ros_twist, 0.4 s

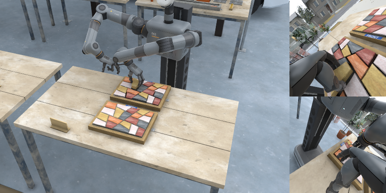R 381 -281 68, 1 1 -100, -40 92 0, 94, tips 16 -8 123, 29 102 125, 6 102 125, -13 40 66. L 376 -70 42, 1 1 -100, 6 -100 -1, 45, tips 17 -14 124, 26 -75 125, 6 -76 124, -14 -43 56. Base. Camera 1711 788 1190, -67 -40 -63, -51 86 0

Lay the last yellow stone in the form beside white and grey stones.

right_twist: {linear: {x: 0.000, y: 0.000, z: 0.000}, angular: {x: 0.00, y: 0.00, z: 0.00}}
right_gripper: {position: 0.094}
right_thumb: {thumb_x: 0.000, thumb_y: 0.000, thumb_z: 0.000}
right_index: {index_x: 0.000, index_y: 0.000, index_z: 0.000}
right_middle: {middle_x: 0.000, middle_y: 0.000, middle_z: 0.000}
right_ring: {ring_x: 0.000, ring_y: 0.000, ring_z: 0.000}
left_twist: {linear: {x: 0.004, y: 0.002, z: -0.025}, angular: {x: 0.00, y: 0.00, z: 0.00}}
left_gripper: {position: 0.031}
left_thumb: {thumb_x: 0.000, thumb_y: 0.000, thumb_z: 0.000}
left_index: {index_x: 0.000, index_y: 0.000, index_z: 0.000}
left_middle: {middle_x: 0.000, middle_y: 0.000, middle_z: 0.000}
left_ring: {ring_x: 0.000, ring_y: 0.000, ring_z: 0.000}
cmd_vel: {linear: {x: 0.000, y: 0.000}, angular: {z: 0.000}}
